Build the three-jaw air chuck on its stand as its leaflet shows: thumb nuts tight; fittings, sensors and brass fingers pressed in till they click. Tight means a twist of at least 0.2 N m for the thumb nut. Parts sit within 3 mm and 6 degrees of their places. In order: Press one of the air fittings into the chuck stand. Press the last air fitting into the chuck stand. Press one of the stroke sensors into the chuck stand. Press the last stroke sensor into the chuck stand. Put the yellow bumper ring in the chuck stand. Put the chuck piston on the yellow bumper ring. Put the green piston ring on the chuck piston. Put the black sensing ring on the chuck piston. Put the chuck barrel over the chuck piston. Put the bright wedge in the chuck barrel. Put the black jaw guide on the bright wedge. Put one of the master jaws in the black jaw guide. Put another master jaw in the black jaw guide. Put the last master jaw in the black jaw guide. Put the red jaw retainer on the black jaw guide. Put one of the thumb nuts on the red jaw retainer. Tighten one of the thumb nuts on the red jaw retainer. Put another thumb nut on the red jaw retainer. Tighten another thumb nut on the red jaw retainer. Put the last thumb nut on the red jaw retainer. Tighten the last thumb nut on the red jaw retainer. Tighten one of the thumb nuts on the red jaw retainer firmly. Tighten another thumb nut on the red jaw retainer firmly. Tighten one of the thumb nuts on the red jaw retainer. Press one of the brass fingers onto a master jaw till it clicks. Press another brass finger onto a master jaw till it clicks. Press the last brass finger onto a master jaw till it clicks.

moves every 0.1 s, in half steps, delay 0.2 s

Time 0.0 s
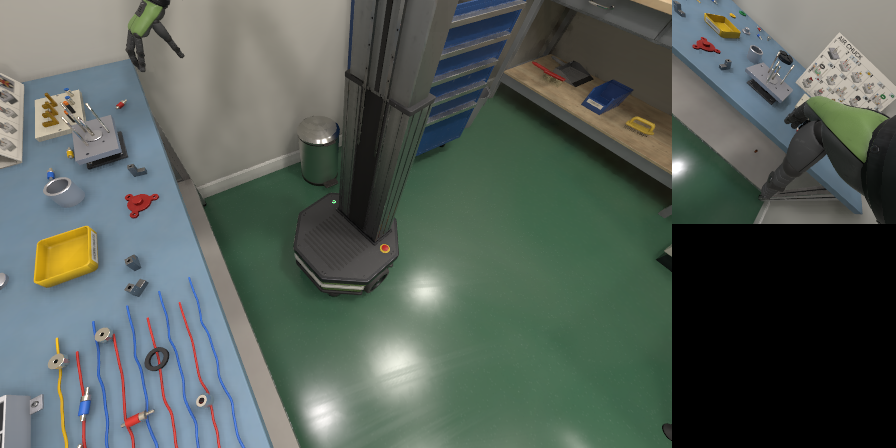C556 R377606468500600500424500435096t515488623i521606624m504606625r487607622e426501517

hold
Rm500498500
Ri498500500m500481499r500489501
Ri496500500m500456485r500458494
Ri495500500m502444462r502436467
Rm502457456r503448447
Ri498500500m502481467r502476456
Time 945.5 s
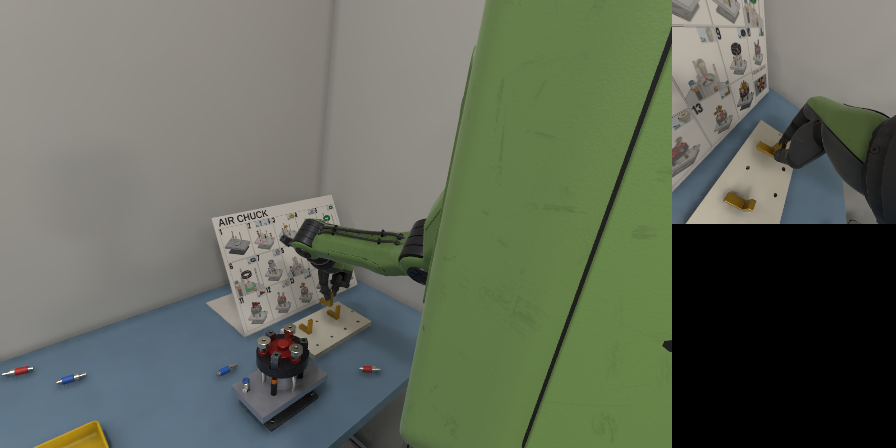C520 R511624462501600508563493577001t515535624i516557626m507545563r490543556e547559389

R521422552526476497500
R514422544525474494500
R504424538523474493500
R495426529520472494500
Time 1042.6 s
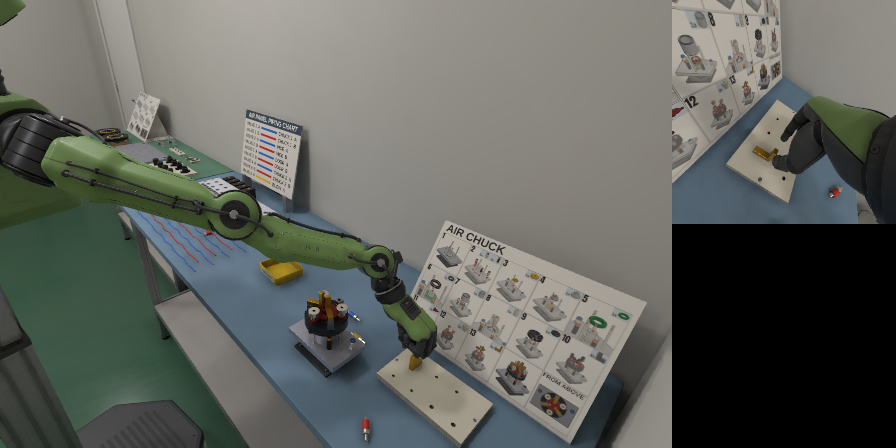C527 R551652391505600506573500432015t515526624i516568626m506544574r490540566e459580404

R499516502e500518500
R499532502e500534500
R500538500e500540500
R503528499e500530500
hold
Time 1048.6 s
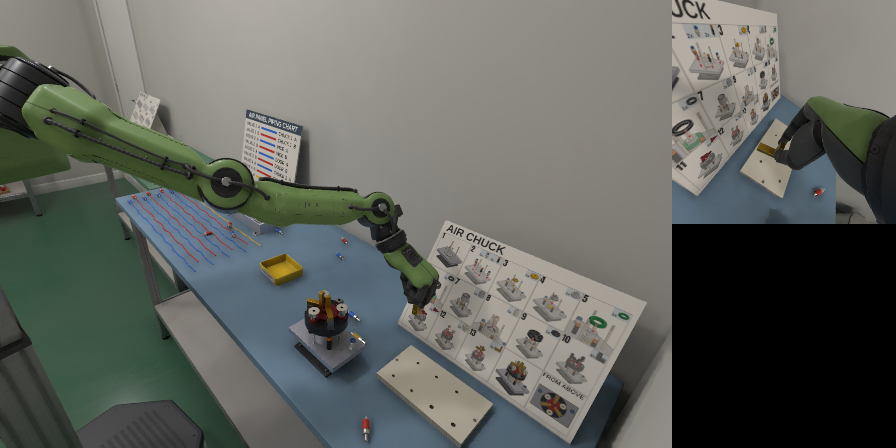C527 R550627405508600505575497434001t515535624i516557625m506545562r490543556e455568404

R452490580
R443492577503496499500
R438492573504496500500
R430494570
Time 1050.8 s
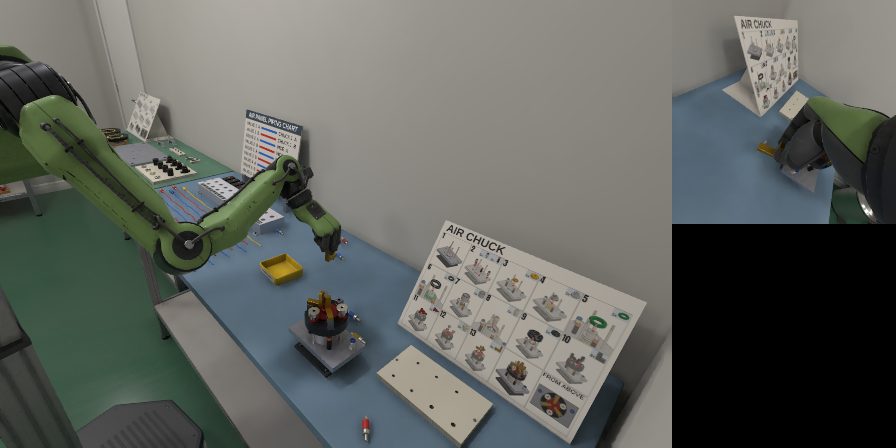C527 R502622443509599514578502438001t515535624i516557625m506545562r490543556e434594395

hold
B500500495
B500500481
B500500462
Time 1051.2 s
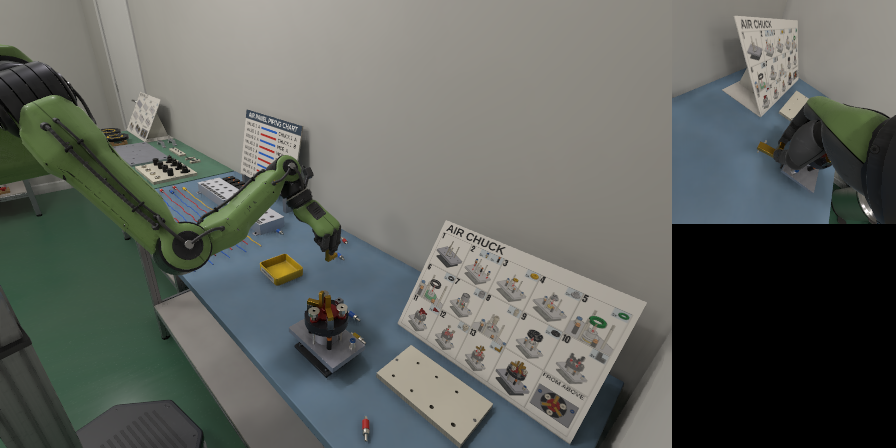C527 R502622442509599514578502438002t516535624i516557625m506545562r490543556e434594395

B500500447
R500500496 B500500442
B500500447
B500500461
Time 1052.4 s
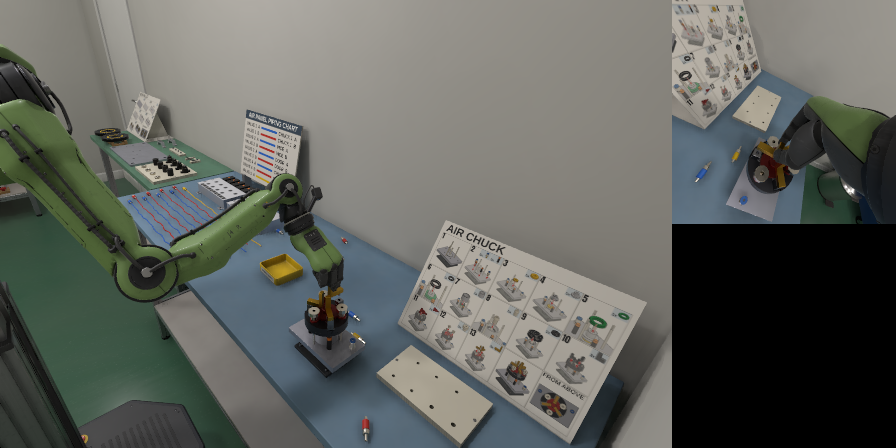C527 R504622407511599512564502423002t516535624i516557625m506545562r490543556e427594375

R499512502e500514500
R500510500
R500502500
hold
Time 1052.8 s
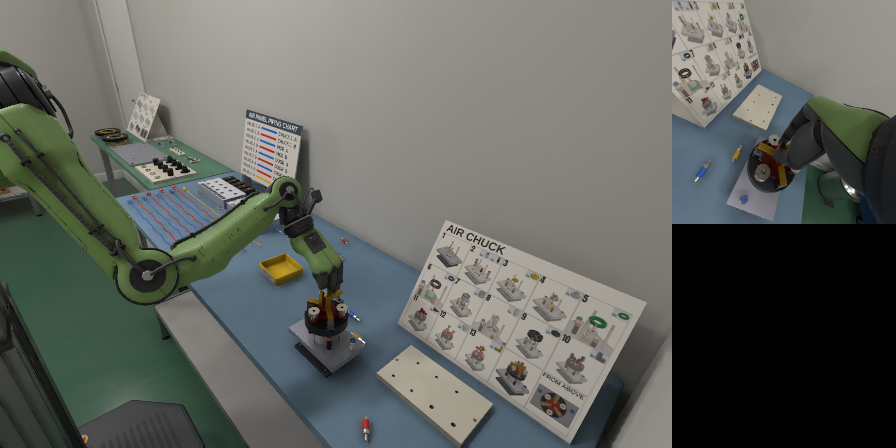C527 R504624408511599512564502423001t515535624i516557625m506545562r490543556e427596375

hold
R499496502
R501494503
hold
hold
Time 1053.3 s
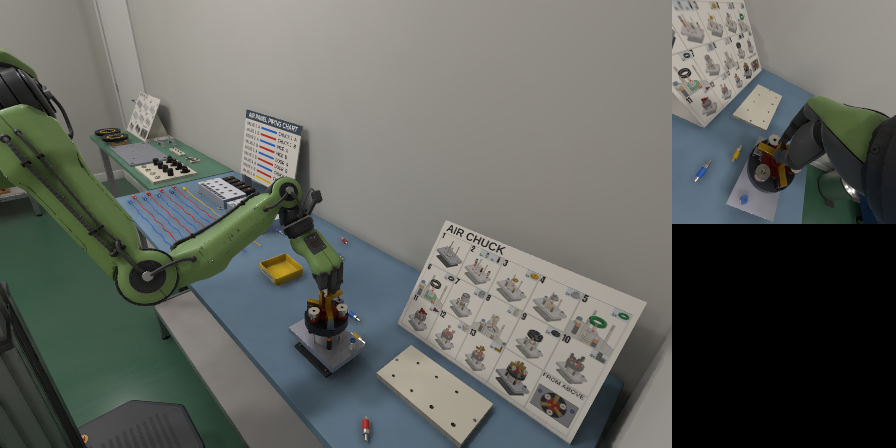C527 R504624408511599512564502423001t515535624i516557625m506545562r490543556e427596375

hold
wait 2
R499502502
R499508502e500510500
R498512499e500516500
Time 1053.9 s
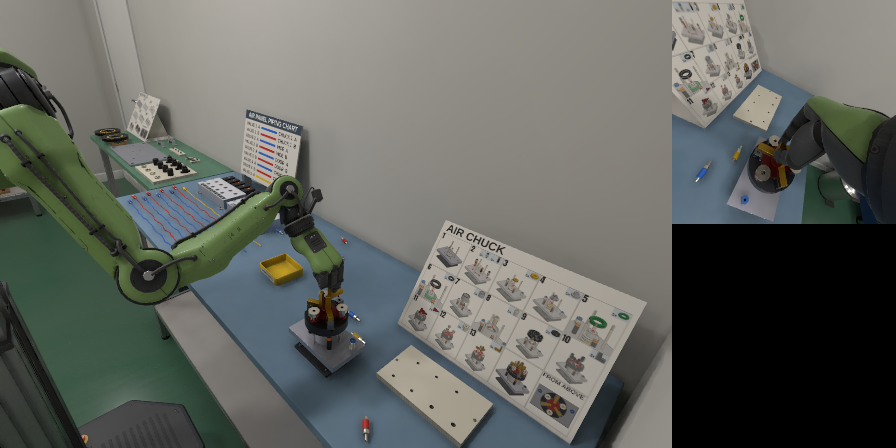C527 R504624408511599512564502423001t515535624i516557625m506545562r490543556e427596375

R498508499
R500502500
hold
hold
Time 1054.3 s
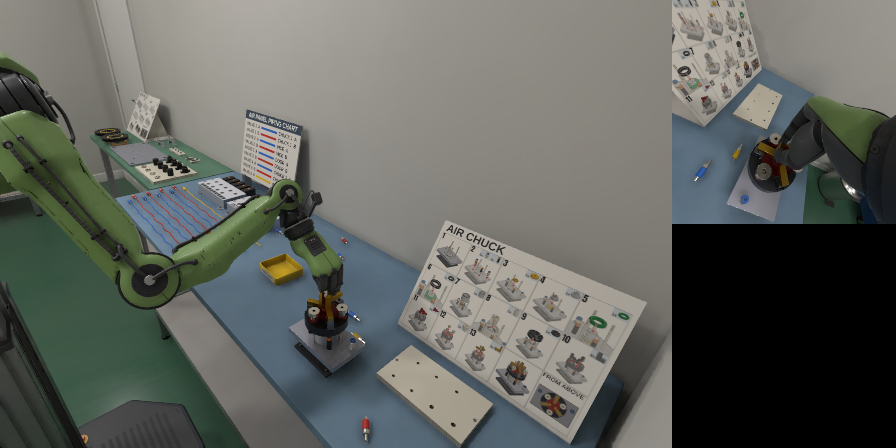C527 R504625408511599512564502423001t515535624i516557625m506545562r490543556e427598375

hold
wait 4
R501498503
R503498503t502510497
hold
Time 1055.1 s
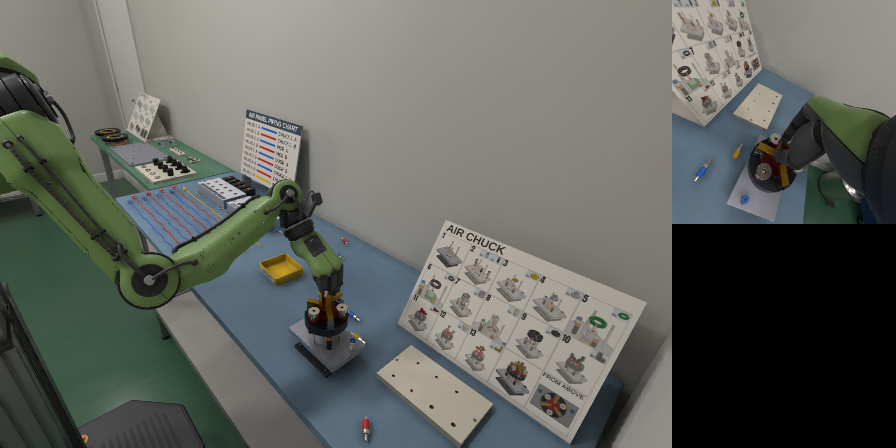C527 R504626408511599512564502423001t515535624i516557625m506545562r490543556e427598375

hold
hold
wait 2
R500500500
R500502500
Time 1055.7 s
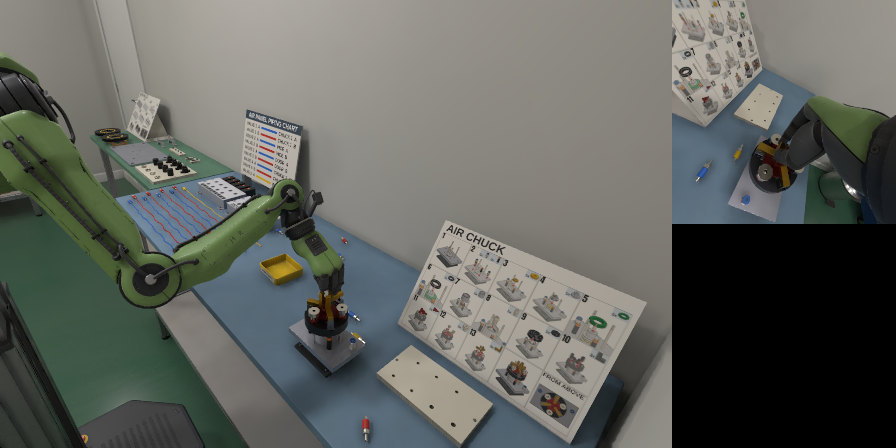C527 R504625408511599512564502423001t515535624i516557625m506545562r490543556e427598376

R500504500
hold
hold
hold
hold
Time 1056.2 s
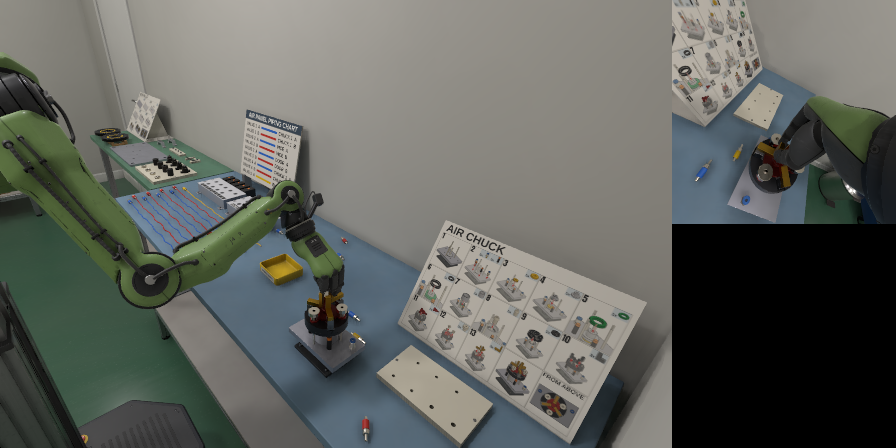C527 R505626408511599512564502423001t515535624i516557625m506545562r490543556e427598376

Re502506501
R499502502
hold
R500502500
hold
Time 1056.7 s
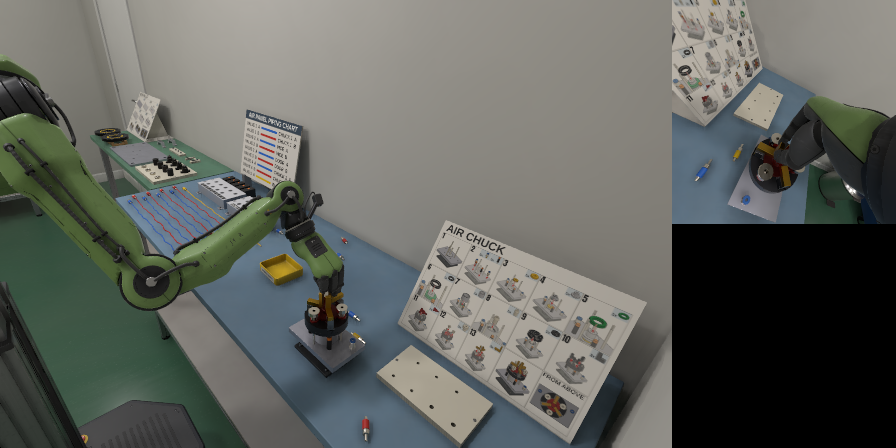C527 R505626408511599512564502423001t516535624i516557625m506545562r490543556e428599376

hold
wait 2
R499502502
R499504502e500506500
R499506502e500508500
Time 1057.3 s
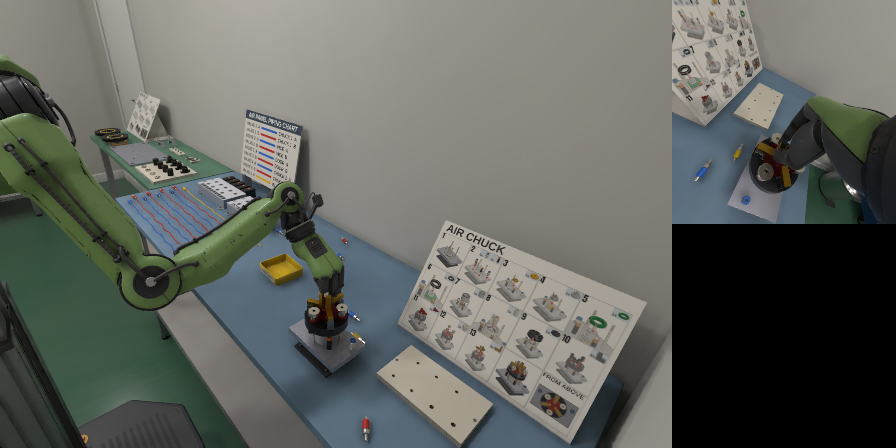C527 R505627408511599512564502423001t516535624i516557625m506545562r490543556e427599376

R500504500e500508500
R500502500
hold
hold
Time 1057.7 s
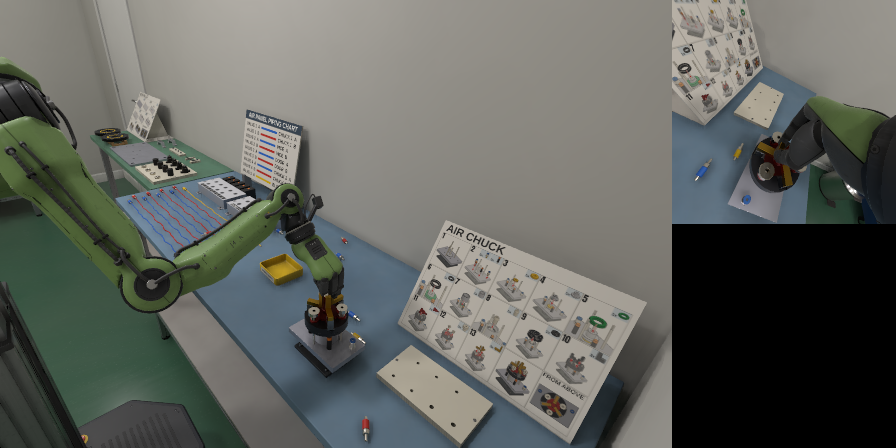C527 R505628408511599512564502423001t516535624i516557625m506545562r490543556e428600376

hold
R500500500498496499500
R500500500498494499500
R498500499498494499500
R498500499498494499500
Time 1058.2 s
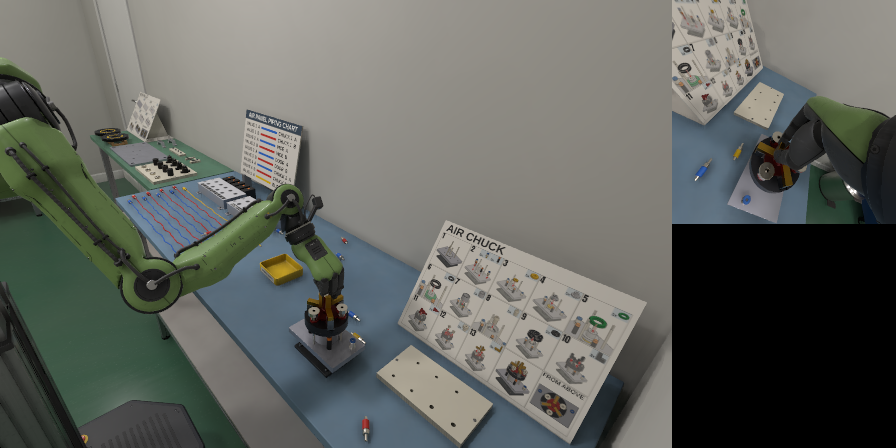C527 R504628408511599512565502424001t516535624i516557625m506545562r490543556e427600375

hold
hold
hold
Rt501505498i501495498
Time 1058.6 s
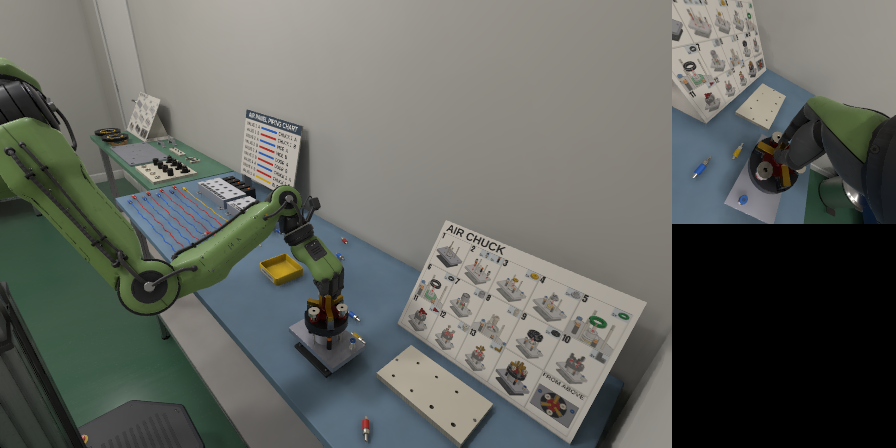C527 R504628408511599511567500426001t516535624i516557625m506545562r490543556e427600374

Rt501500500i500499500
Rt500498500i500502500
Rt500497500i500503500
Rt500496500i500504500
Ri499504500
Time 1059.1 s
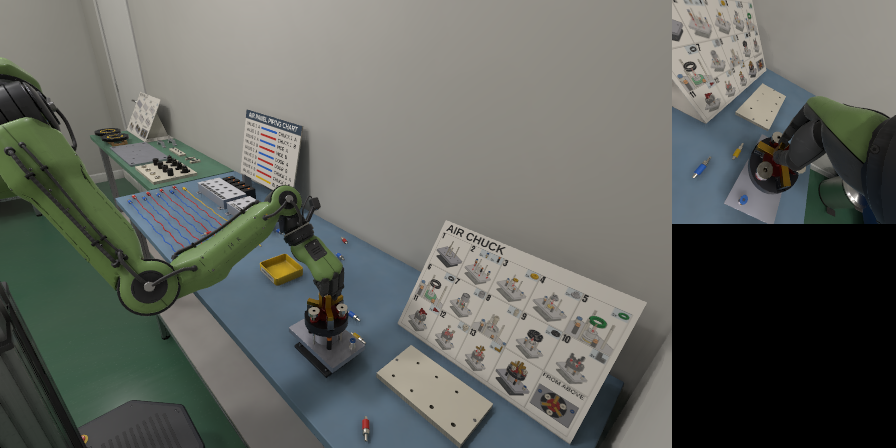C527 R504628408511599511567500426004t516533624i516558626m506545562r490543556e427600374

Ri499504500m500499504r500498504
Ri499503500r500497506
Rm500499508r500497507
Rm500500505r500499506
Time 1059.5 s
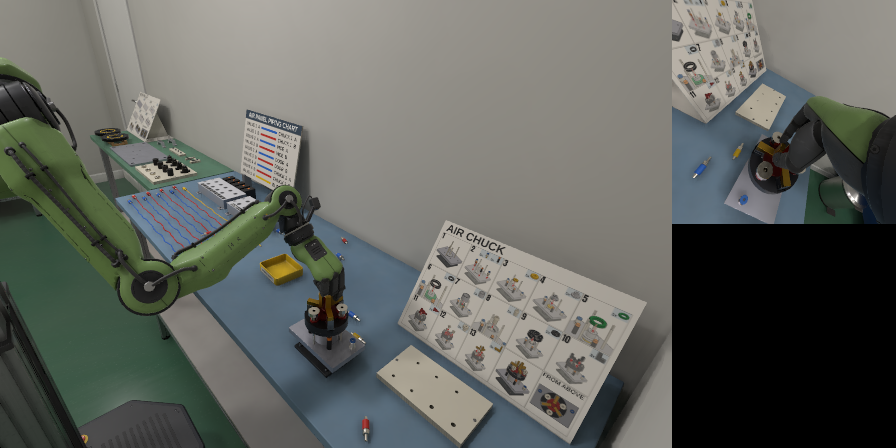C527 R504628408511599511567500426009t516530624i516563625m506544564r490542558e427600374

Rr500500504
Rm500500502r500500503
R500498500t499499501m500500502
Rm500500502
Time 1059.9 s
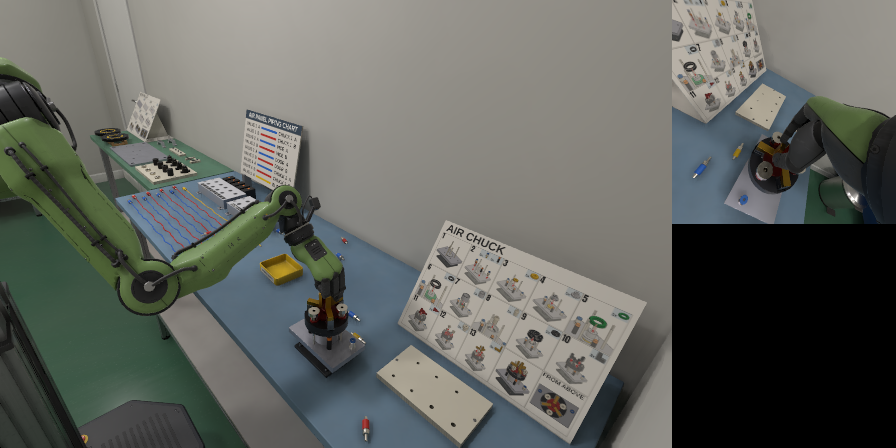C527 R504628408511599511567500426010t516529624i516565626m506544570r490540565e427600374

Rm500500502
Rm500500502
Rm500500502
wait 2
R508500507
R514500514504498501500t500506500i500495500
R516500519504498501500t500507500i500494500
R514500518504498501500t500507500i500494500
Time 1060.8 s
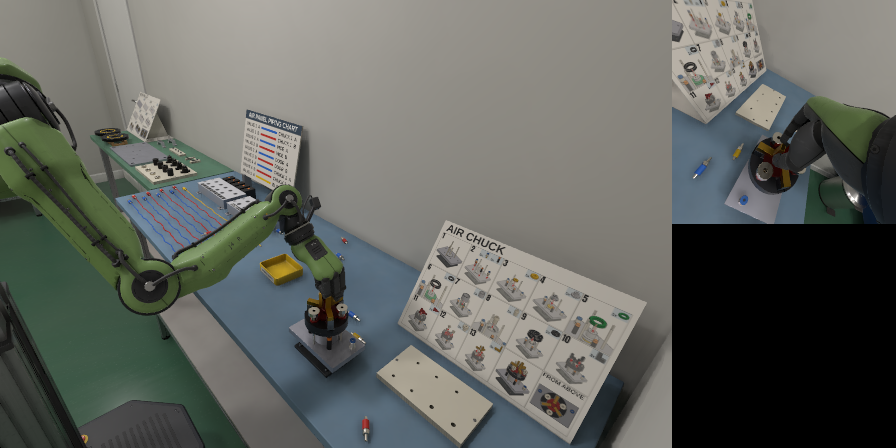C527 R505628409511599511568501426011t515528625i516565626m506544574r490540566e428600376

R512504513504500501500t500507500i500494500
R509510510504500501500t500506500i501494500
Rt500507500i501494500
R501502503t500506498i501494498
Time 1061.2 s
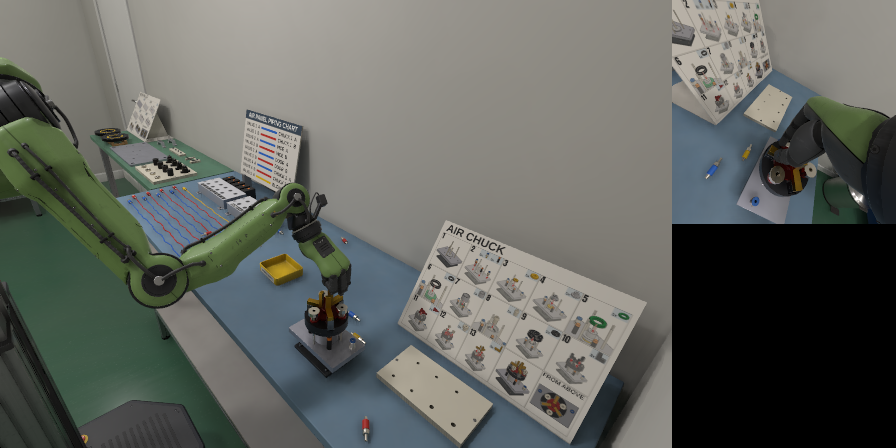C527 R508628412510599514568504427000t515536625i516558626m506544574r490540566e429600379

Rt502520492i503481492m500500498r500500498
Rt504534482i507467481m500500497r500500497
Rt503527487i503473486m500500497
Rt502516493i499484493m500500497r500500497
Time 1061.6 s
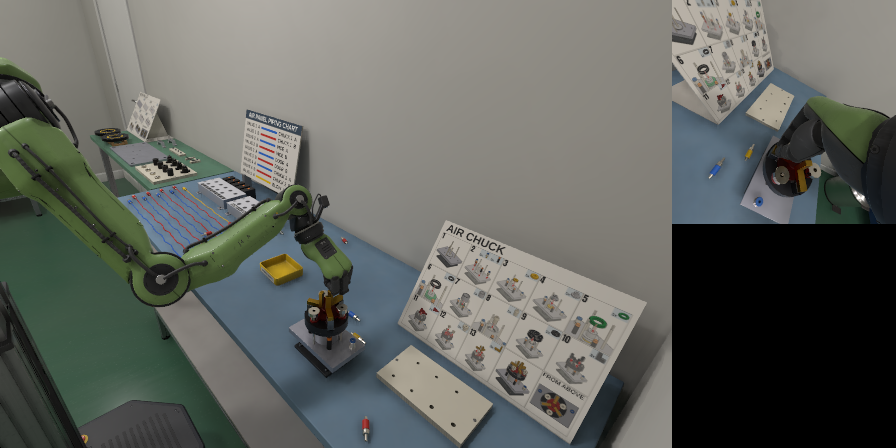C527 R509629412509598515568504427000t515542624i518552625m506544574r490540566e429600380

Rt505505498i500494498m500500497r500500497
Rt506494503i500508504m500500497
R500502500t505494503m500500497r500500497
R500504500t506496502m500500497r500501498
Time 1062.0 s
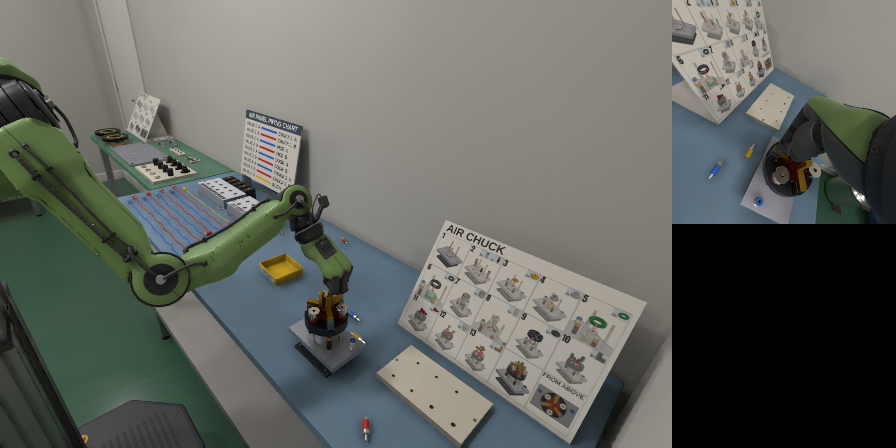C527 R509629412509598515568504427000t508551620i518541622m506544570r490540561e429600380

R500508500t505497501i501504502
R500510500t505495502i501505502m500499500r500501501
R500512500t504494502i500506502m500499503r500500503
R500510500i500506502m500499505r500500504
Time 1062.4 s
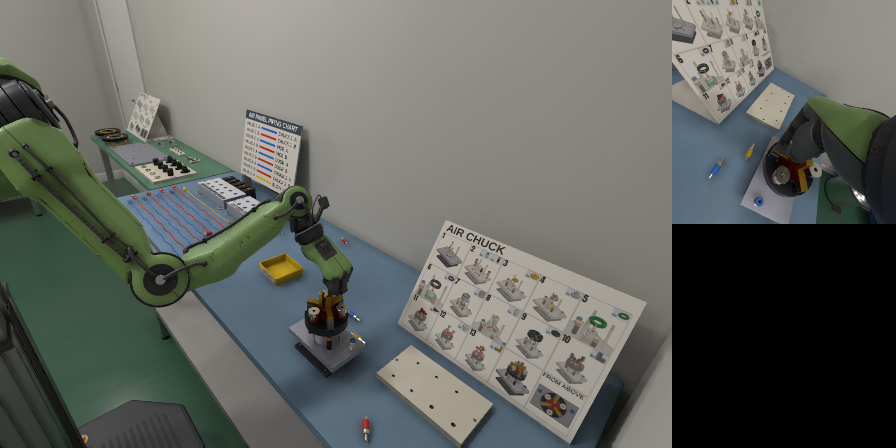C527 R509630412509598515568505427000t508549621i519545624m506544567r490541559e429600380

R500510500500500500500m500500505r500499504
Rt504504499i501497499
R498508499t506514495i503486494m500501500r499500500
Rt507519492i503481490m500500497r500501498
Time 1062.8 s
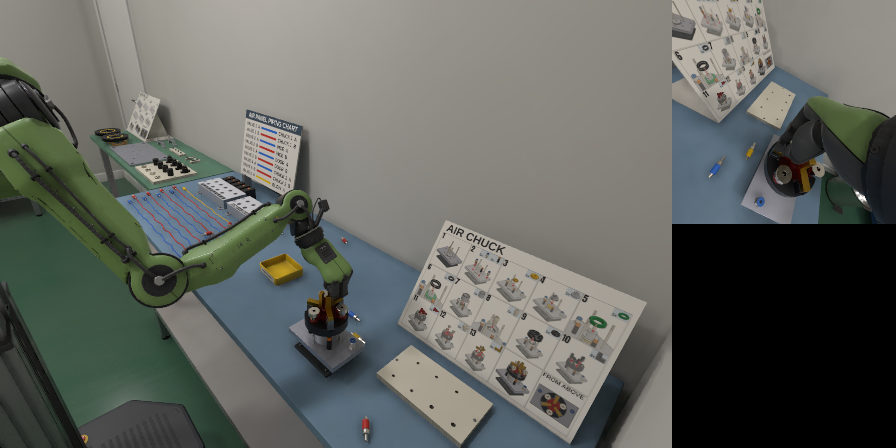C527 R509632412509598515569505427000t509548621i520545624m506543572r490540563e429601380

Rt507513495i503487494r500500497
Rt507505499i501499499m500500497r500500498
Rt507503500i501502501m500500499r500500499
Rt507504500i501501500
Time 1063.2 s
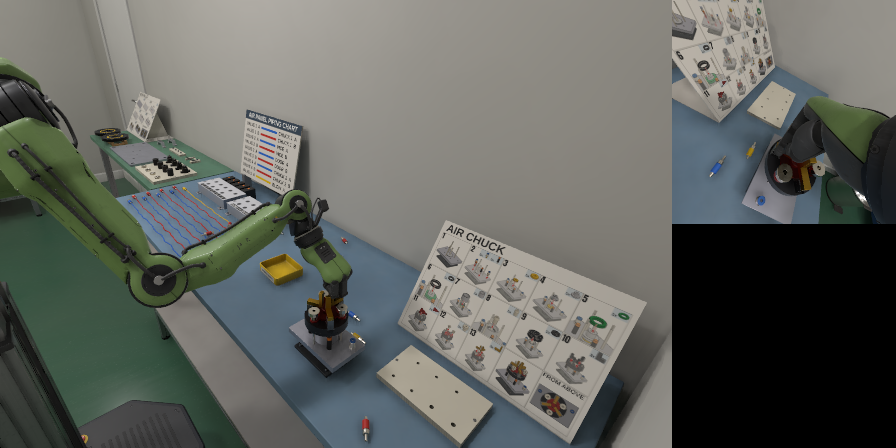C527 R509632413509598516569505427000t509551620i519538621m506544570r490541561e428601380

Rt507499502i499504502r500500501
R503508499t506492504i497510504m500499501r500500502
Rt510531481i506473480m500500497r500501498
R501504498t505493503i499508503m500500499r500500499
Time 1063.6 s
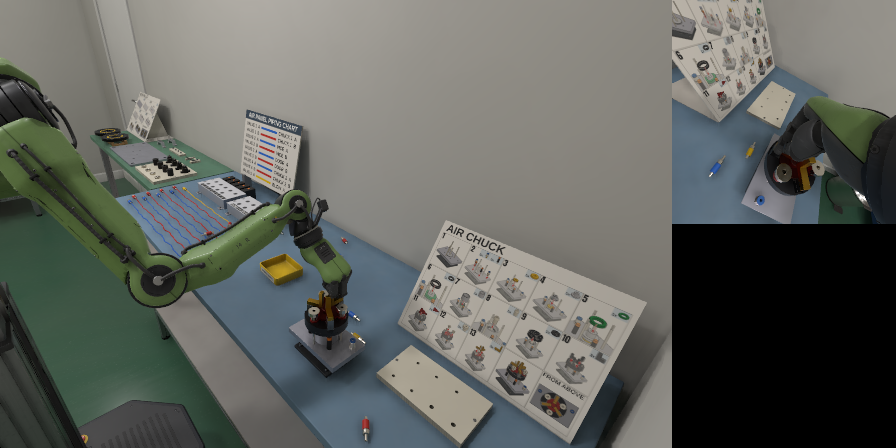C527 R508632413509598516569505427000t509551621i519541622m506544570r490541561e428601380

R501492498m500499501r500500501e498484499
R501472496t505490505i499514505m500499503r500499504e498466499
R500452500m500499504r500499504e501454498
R497446501t505494503i500508502e503454499
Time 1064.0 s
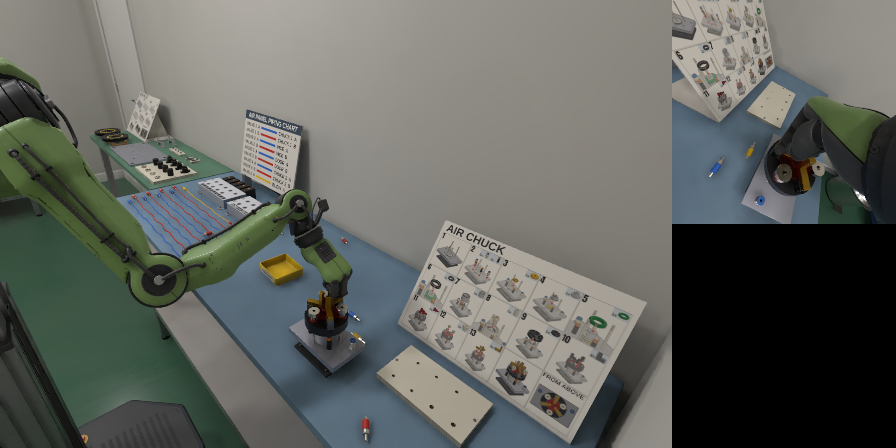C527 R509630412509598515568505427000t508549621i519542623m506544570r490541562e428598380

R497450501r500500502e502456501
R500456500i501507502m500500502e500456500
R503462499e498458499
R501474498m500500501e496464499
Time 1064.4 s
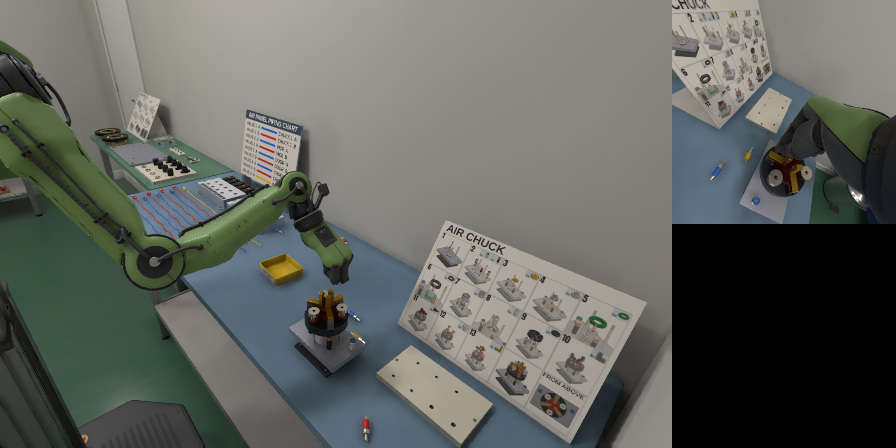C527 R509620412509598515568505427000t508547623i519544623m506543573r490540565e429588380

Rt504495501
hold
hold
Ri501508502
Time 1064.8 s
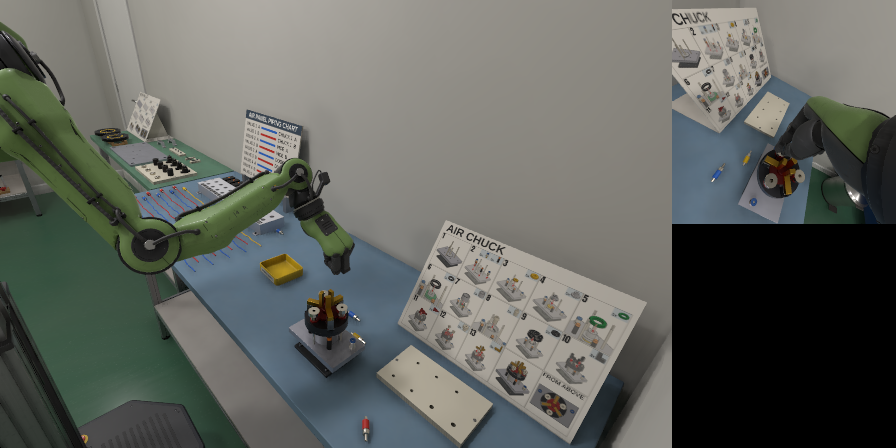C527 R509615412509598515568505427000t508547623i520544623m506544574r490540566e428583380

Rt503496502
hold
R499498502
hold
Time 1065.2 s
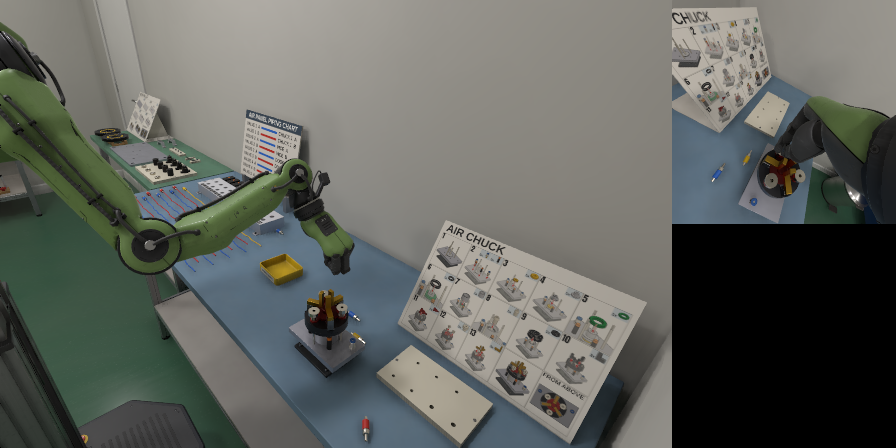C527 R509616412509598515568505427000t508545623i520544623m506544574r490540566e428584380

hold
hold
hold
hold
hold
Ri501507502
hold
hold
Rt502497501
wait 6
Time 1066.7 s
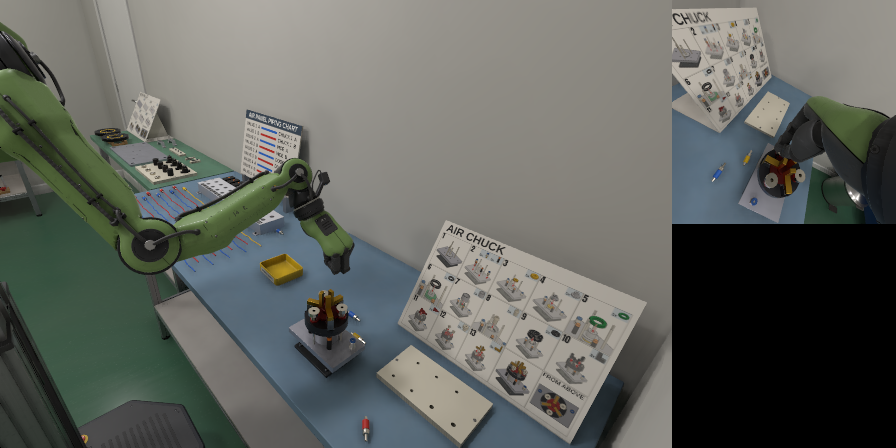C527 R509615412509598515568505427000t509543624i521547624m506544574r490540566e428584380

hold
hold
hold
hold
hold
hold
hold
hold
hold
hold
hold
hold
hold
Rt503498501
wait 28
Rt502498501
hold
hold
hold
hold
hold
hold
hold
Ri500505501
hold
Rt502499500
hold
hold
hold
hold
hold
hold
hold
hold
hold
hold
hold
hold
hold
hold
hold
hold
hold
hold
hold
hold
hold
hold
hold
Rt503500501
hold
hold
hold
hold
hold
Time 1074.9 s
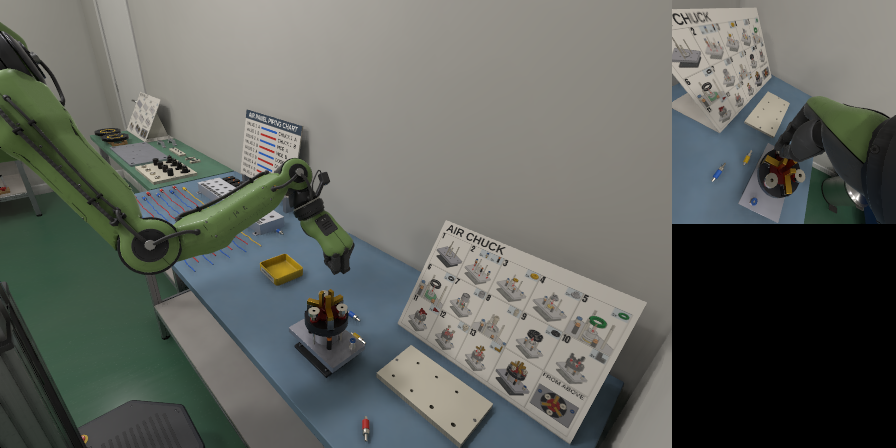C527 R509615412509598515568505427000t509543624i520547624m506544574r490540566e428584380

hold
hold
hold
Rt502499500
hold
hold
hold
hold
hold
hold
hold
hold
hold
hold
hold
hold
hold
hold
hold
hold
hold
hold
hold
hold
Ri500504501
hold
hold
hold
hold
hold
hold
hold
hold
hold
hold
hold
hold
hold
hold
hold
hold
hold
hold
hold
hold
hold
hold
hold
Ri501505501
hold
hold
hold
hold
hold
hold
hold
hold
Ri500505501
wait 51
Rt503500501
hold
hold
Ri500504501
hold
hold
hold
hold
hold
hold
hold
Rt502499500
hold
Ri500505501
hold
hold
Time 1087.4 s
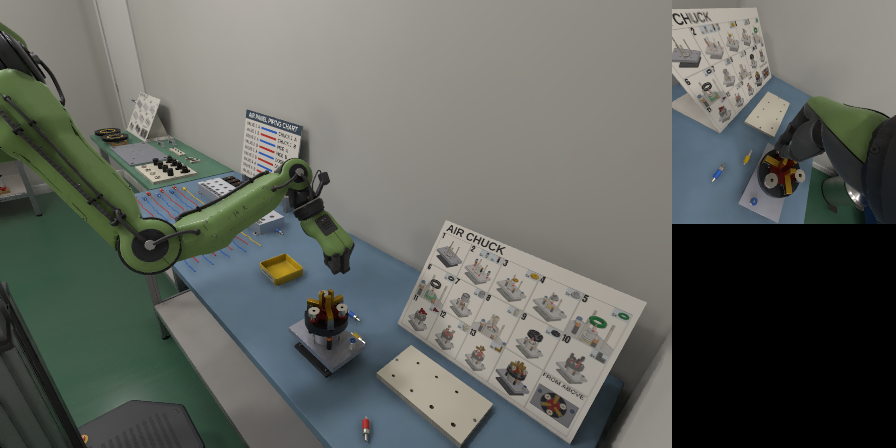C527 R509615412509598515568505427000t509542624i520547624m506544574r490540566e428584380

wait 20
Ri501505501
hold
hold
hold
hold
hold
hold
hold
hold
Ri500504501
hold
hold
Rt503500500
hold
hold
R500482500t502500501
R499462502498500499500t502489503i500514503
R497446503498500499500t500465503i499537505
R488444504499500497500t502450499i499553501
R472450506500500496500t502456496i498549496
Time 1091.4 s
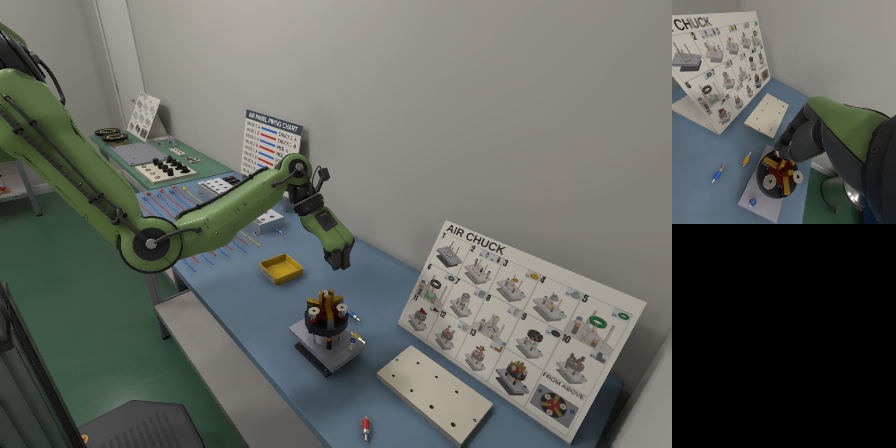C527 R509612412509598515568504427000t509541625i520548625m506544574r490540566e429583380

R459462508500498496500t503474495i498528494
R455472506500498496500i498511496
R459478506t502497499i498503499
R467484507501498498500
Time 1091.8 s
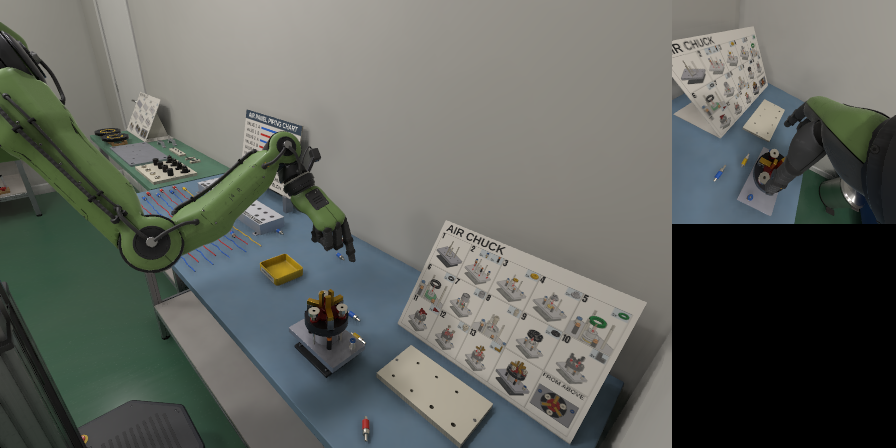C527 R504601414512598514569502428068t512491624i518603625m506543574r490540566e430582378

R476486506501498498500
R486492503i499499500
hold
Rt501500500i499500500
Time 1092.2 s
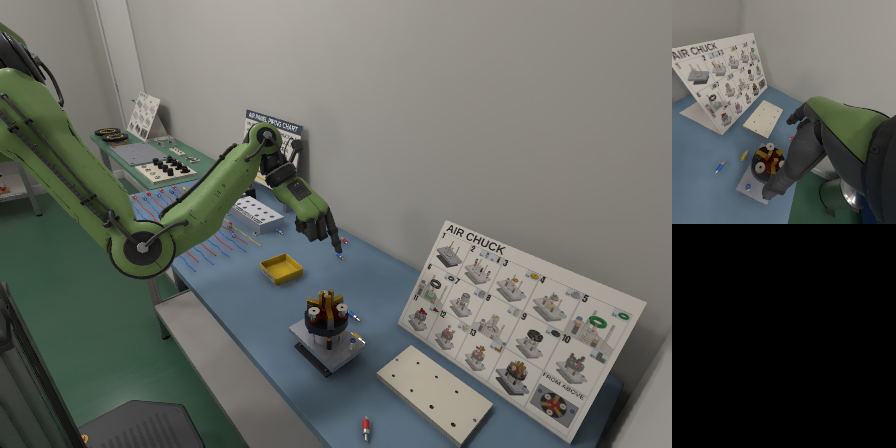C527 R496597415515598514570500428072t514488623i516606624m506543574r490540566e427583375

hold
hold
hold
hold
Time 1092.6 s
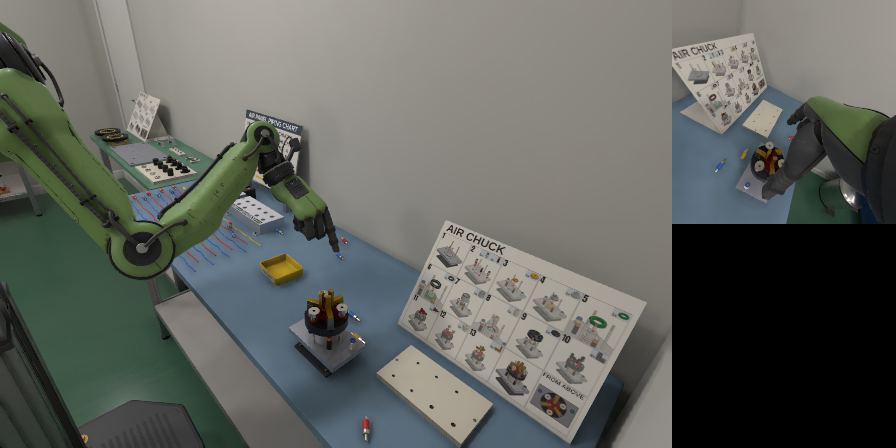C527 R496597415514598514570500428072t515488623i515606624m506544574r490540566e427583376

hold
hold
hold
hold
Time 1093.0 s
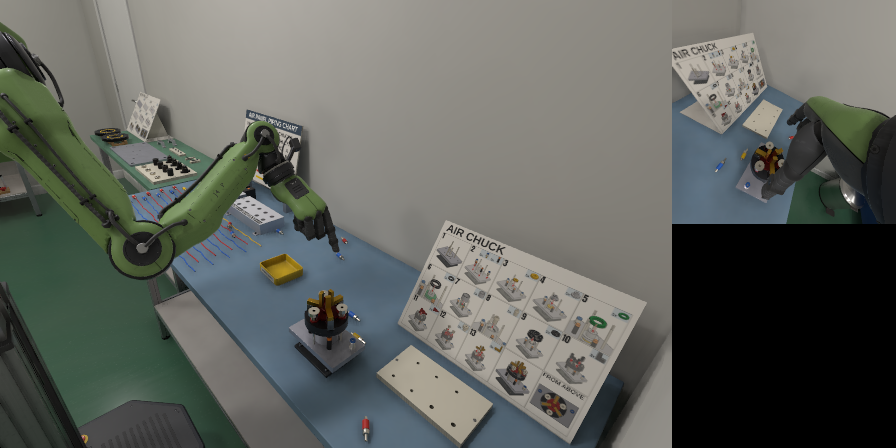C527 R496597415514598514570500428072t515488623i515606624m506544574r490540566e427583376

hold
hold
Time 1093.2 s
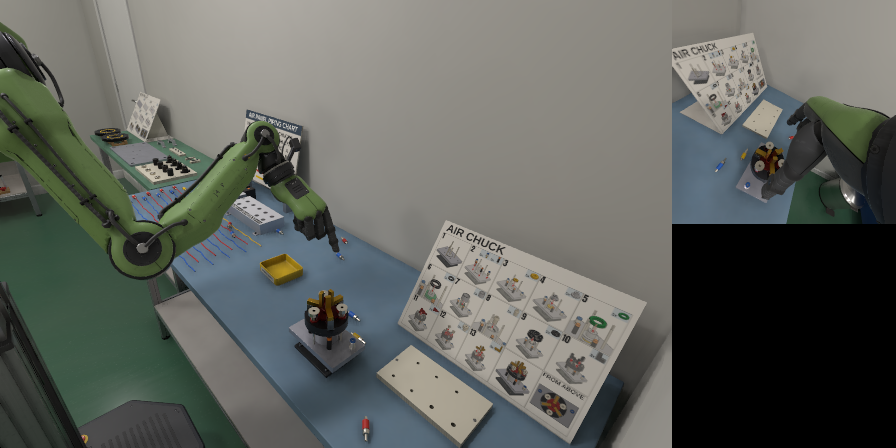C527 R496597415514598514570500428072t515488623i515606624m506544574r490540566e427583376

hold
hold
hold
hold
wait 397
done
